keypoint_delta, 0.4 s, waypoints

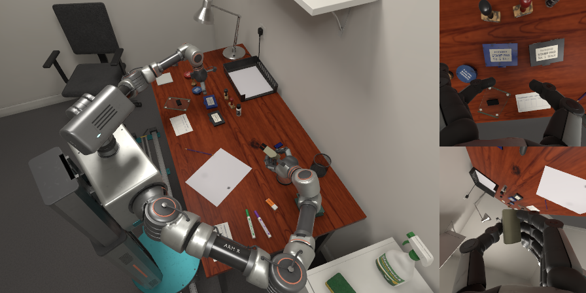R 181 947 672, -33 46 83, -61 56 -56, 25, tips 0 -23 145, 23 15 146, 0 19 145, -23 19 146. L -143 1052 1239, 13 99 2, 14 0 -99, 56, tips 0 37 134, 23 -102 129, 0 -36 136, -23 -103 129. Base. Camera 1203, -4 79 61, 100 5 0

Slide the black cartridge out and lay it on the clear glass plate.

R500500499491509492509492509t500529487i500486495m500485494r500484494 L499500499502500505504500497t500499499i500500501m500500499r500500500 B500500364
